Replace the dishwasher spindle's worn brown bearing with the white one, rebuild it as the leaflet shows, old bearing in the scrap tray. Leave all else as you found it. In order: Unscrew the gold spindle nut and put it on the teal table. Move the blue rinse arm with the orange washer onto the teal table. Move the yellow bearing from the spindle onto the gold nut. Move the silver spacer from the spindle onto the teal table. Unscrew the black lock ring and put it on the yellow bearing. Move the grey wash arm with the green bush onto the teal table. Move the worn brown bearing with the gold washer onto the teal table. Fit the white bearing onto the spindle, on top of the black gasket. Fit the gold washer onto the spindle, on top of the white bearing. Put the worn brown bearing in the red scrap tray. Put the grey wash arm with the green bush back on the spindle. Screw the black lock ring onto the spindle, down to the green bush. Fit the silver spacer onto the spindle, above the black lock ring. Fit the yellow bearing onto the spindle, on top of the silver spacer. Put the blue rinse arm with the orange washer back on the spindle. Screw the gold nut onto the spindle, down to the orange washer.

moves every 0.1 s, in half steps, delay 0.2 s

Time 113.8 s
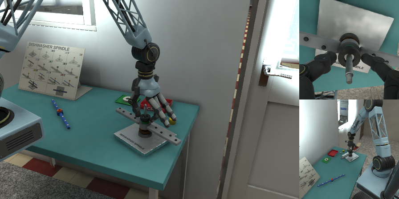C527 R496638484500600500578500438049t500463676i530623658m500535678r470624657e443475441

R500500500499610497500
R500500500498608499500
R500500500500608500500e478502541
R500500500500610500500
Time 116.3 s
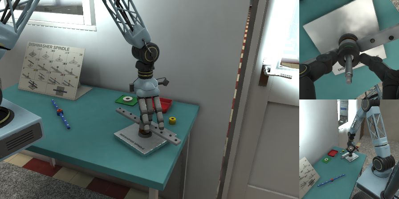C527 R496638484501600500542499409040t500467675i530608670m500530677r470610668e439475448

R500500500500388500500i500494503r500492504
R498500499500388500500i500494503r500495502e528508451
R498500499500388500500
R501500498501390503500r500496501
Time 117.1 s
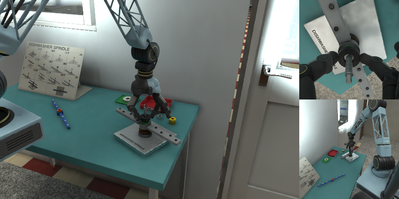C527 R496638484500600500594500535040t500467675i530596676m500530678r470596675e450478429

R501500498501394503500
R500500500500394500500
R500500500500394500500e532526451
R500500500500394500500
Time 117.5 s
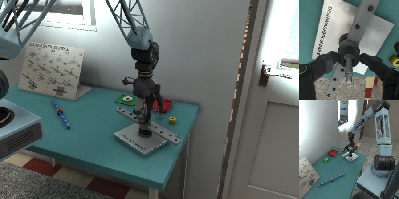C527 R496637484500600500536500593040t500467676i530596676m500530678r470594676e456481420

R500500500499396502500
R500500500500398500500
R500500500500398500500e531534452
R500500500500410500500
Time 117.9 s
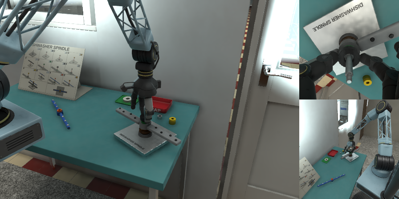C527 R496637484500600500462500593040t500467676i530596676m500530678r470594676e462486410

R500494500500446500500
R499490502
hold
hold
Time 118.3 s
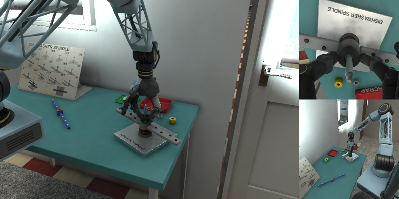C527 R496637484500600500417500556040t500467676i530596676m500530678r470594676e466492402

hold
hold
R500494500
R500488500
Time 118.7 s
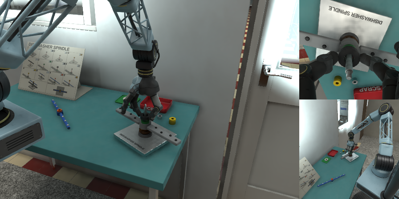C527 R496636484500600500417500555040t500467676i530596676m500530678r470594676e466491402

R500478500
R501468498
R501454498
R498444499e476478481
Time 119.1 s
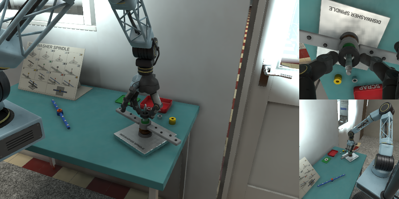C527 R496633484500600500417500555040t500467676i530596676m500530678r470594676e465490402

R499442502
R500448500
R500462500
R500474500
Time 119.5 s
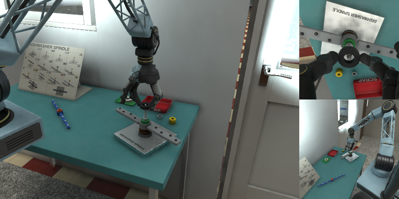C527 R496622484500600500417500555040t500467676i530596676m500530678r470594676e460485399

hold
hold
R500500500
hold
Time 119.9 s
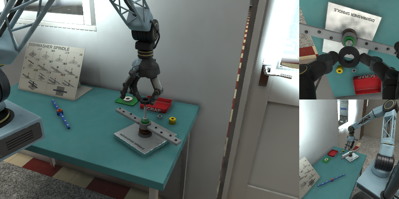C527 R496618484500600500417500555040t500467676i530596676m500530678r470594676e456483397

hold
R505494504
R511488511500504500500
R521486522500514500500
R528488527500524500500
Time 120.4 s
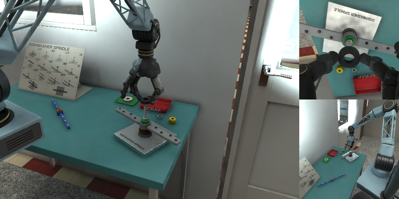C527 R497617485500600500417500555040t500467676i530596676m500530678r470594676e457483398

R533496534500530500500
R535506535500534500500
R533514534500538500500
R531518529500538500500e520518535
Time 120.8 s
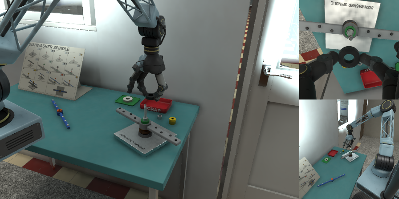C527 R502615490500600500428500569040t500467676i530596676m500530678r470594676e458484402

R528520525501538498500e519518532
R527522524501538498500
R524522525500538500500
R523522523500538500500
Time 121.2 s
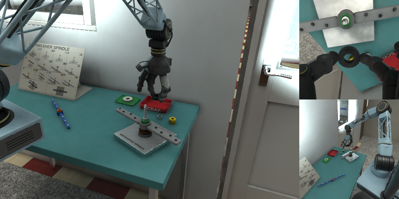C527 R509619496500600500449500586040t500467676i530596676m500530678r470594676e463487410

R524524521501538498500
R521524522501536498500
R521526522501536498500
R521526522500538500500
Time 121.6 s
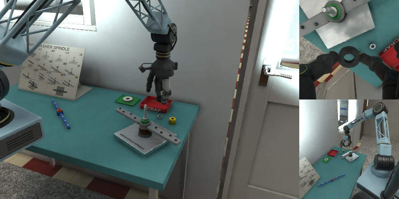C527 R514624501500600500474500597040t500467676i530596676m500530678r470594676e466490417

R524526521500538500500e515520530
R523526523501538498500e517522531
R523530523499538497500
R524530525501536498500
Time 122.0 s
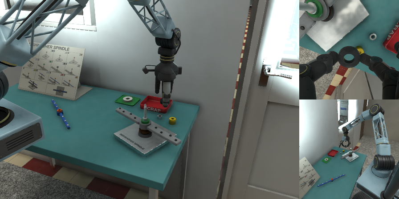C527 R518629506499600500501500600040t500467676i530596676m500530678r470594676e468494424

R526532526500536500500
R527532524500534500500
R527530524501530498500
R522526525501522498500
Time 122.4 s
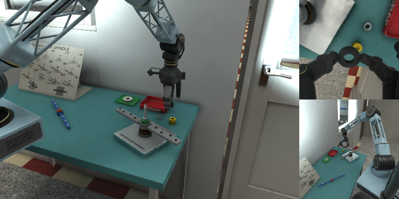C527 R524636511499600500527500596040t500467676i530596676m500530678r470594676e472499431

R520518519501512498500
R517514516
hold
R503502503500500500500
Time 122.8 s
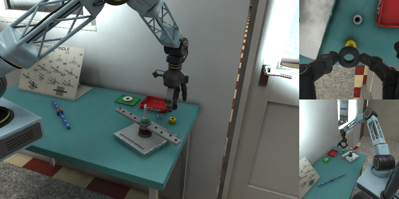C527 R528641515500600500540500592040t500467676i530596676m500530678r470594676e474504437

R500498500
hold
hold
R498508499
R500520500
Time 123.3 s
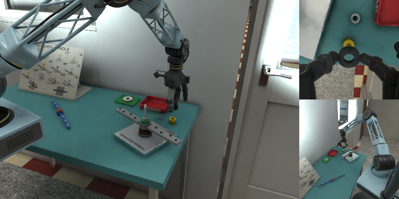C527 R529641516500600500540500592040t500467676i530596676m500530678r470594676e475505438

R500540500
R499552502e518530508
R499554502
R500546500
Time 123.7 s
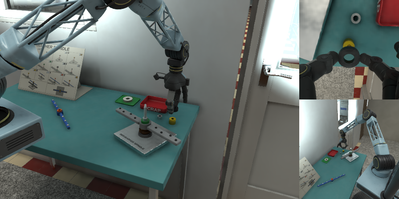C527 R529645516500600500540500592040t500467676i530596676m500530678r470594676e476507439

R500534500
R500522500
R500510500
hold
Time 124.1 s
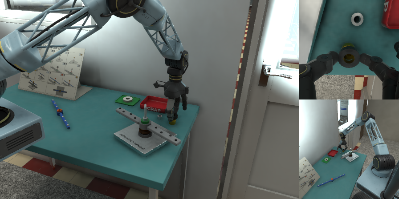C527 R529655516500600500540500592040t500467676i530596676m500530678r470594676e480513441

R498500499
hold
hold
hold
Rt500511497i500499500m500484496
